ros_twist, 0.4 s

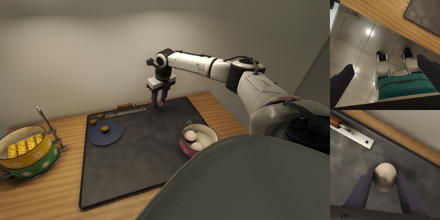R 544 -564 68, 22 -6 -97, -25 -97 0, 45. L 333 69 469, 0 0 -100, 0 -100 0, 128. Base. Head -53 39. Camera 122 -68 552, 47 -62 -63, -79 -61 0

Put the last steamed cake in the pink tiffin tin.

right_twist: {linear: {x: -0.001, y: 0.000, z: -0.002}, angular: {x: 0.00, y: 0.00, z: 0.00}}
right_gripper: {position: 0.053}
left_twist: {linear: {x: 0.000, y: 0.000, z: 0.000}, angular: {x: 0.00, y: 0.00, z: 0.00}}
left_gripper: {position: 0.128}
cmd_vel: {linear: {x: 0.000, y: 0.000}, angular: {z: 0.000}}
head: {pan: 0.00, tilt: 0.00}
